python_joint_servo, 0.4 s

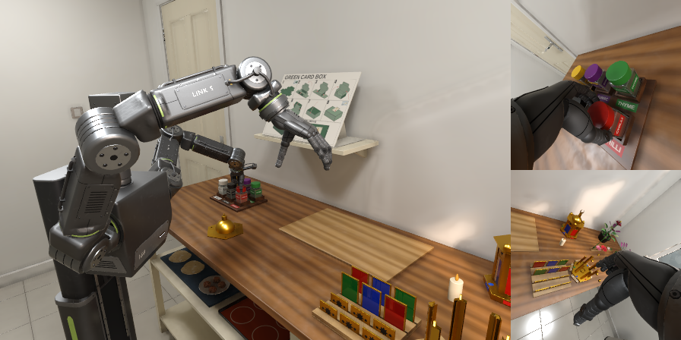R joints 151 15 -130 65 126 -73 36, 567 -108 1299, 0 0 -100, 100 0 0, 81, tips 13 -10 103, 18 89 104, 3 90 105, -11 90 102, -24 88 86. L joints 44 123 -68 109 69 -72 107, 216 671 952, 0 0 -100, 28 -96 0, 54, tips 12 -6 104, 20 -72 105, 5 -72 106, -8 -34 55, -18 -32 50. Torso joints 670. Base. Camera 619 -786 1491, -21 93 -29, 98 20 -5
right.servo_j([2.632, 0.267, -2.264, 1.134, 2.202, -1.276, 0.628])
right.gripper.move(0.081)
right.move_thumb(0.013, -0.010, 0.103)
right.move_index(0.018, 0.089, 0.104)
right.move_middle(0.003, 0.090, 0.105)
right.move_ring(-0.011, 0.090, 0.102)
right.move_little(-0.024, 0.088, 0.086)
left.servo_j([0.770, 2.153, -1.195, 1.895, 1.197, -1.263, 1.868])
left.gripper.move(0.054)
left.move_thumb(0.012, -0.006, 0.104)
left.move_index(0.020, -0.072, 0.105)
left.move_middle(0.005, -0.072, 0.106)
left.move_ring(-0.008, -0.034, 0.055)
left.move_little(-0.018, -0.032, 0.050)
torso.move(0.670)
base.move(0.000, 0.000, 0.000)

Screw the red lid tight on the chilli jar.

right.servo_j([2.633, 0.267, -2.264, 1.138, 2.202, -1.275, 0.630])
left.servo_j([0.764, 2.236, -1.260, 1.942, 1.166, -1.017, 1.658])
left.gripper.move(0.027)
left.move_thumb(0.012, -0.009, 0.105)
left.move_index(0.020, -0.055, 0.105)
left.move_middle(0.005, -0.057, 0.106)
